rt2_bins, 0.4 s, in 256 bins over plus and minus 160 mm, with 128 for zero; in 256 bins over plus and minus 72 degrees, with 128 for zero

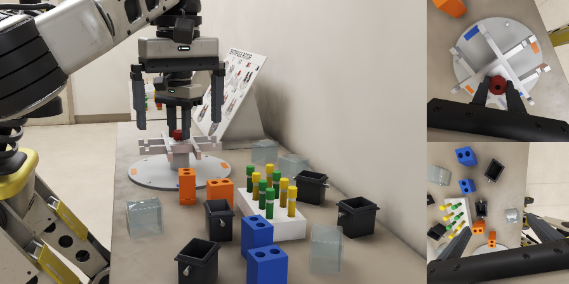R 300 -320 220, 0 0 -100, -98 -20 0, 110. L 339 38 99, 0 0 -100, -68 73 0, 31. Base. Camera 226 -960 367, 19 94 -28, 98 -19 0

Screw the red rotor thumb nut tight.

0 128 128 128 128 128 128 0 128 128 128 128 128 49 205 128 128 128
